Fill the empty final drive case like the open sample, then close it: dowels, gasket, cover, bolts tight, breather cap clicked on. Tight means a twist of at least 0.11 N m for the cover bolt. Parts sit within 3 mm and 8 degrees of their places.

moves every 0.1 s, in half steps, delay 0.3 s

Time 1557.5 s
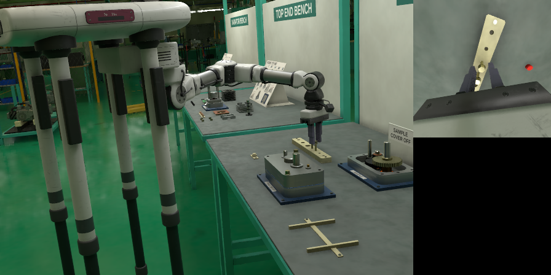C514 R591611646500600500423500436028e513542691

hold
hold
hold
hold
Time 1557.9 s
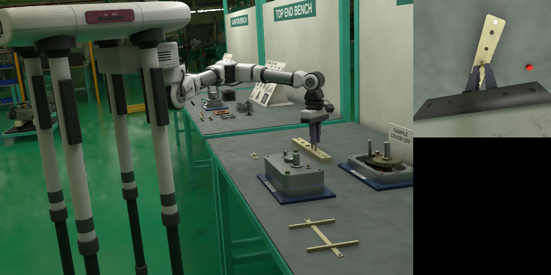C514 R591611646500600501423500436012e514542690

R500474500
R497450495500498500500
R478444478500482500500
R457452456500464500500
R441464441500450500500
R435476432498444500500e489478502
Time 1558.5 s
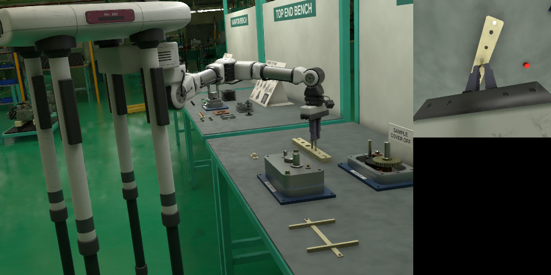C514 R591604645500600500424500435012e512537691

R431480429498440502500
R431480431498440502500
R431480429500440500500
R429480429500440502500
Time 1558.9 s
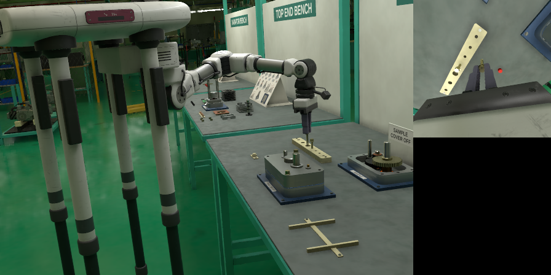C514 R578597632501600500454501411012e510531691

R431480429500440502500
R431480429498440502500e512470480
R431480429498440500500e519494483
R431480429500440500500e524492478
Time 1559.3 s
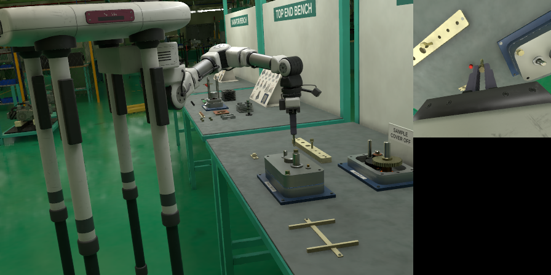C514 R563592616500600501497501400012e510523688

R433482429500440502500e532496471
R437486434500444502500e536502470
R453506453500460500500e528502479
R474526475500476500500e519504485
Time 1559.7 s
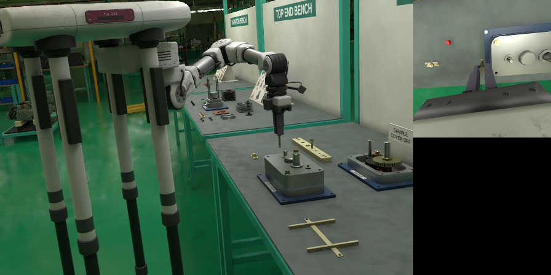C514 R550589603501600500535500406012e514520685

R490522490e509504495
hold
hold
hold
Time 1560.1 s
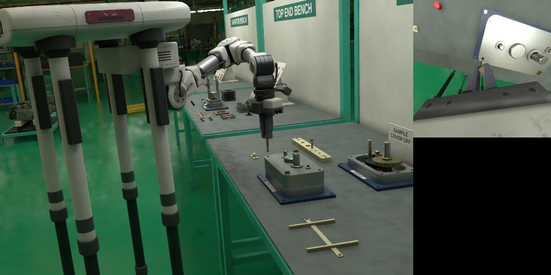C514 R540590592500600501562500422012e520521679

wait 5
R502504500
R502506500
R502508500
R502508500
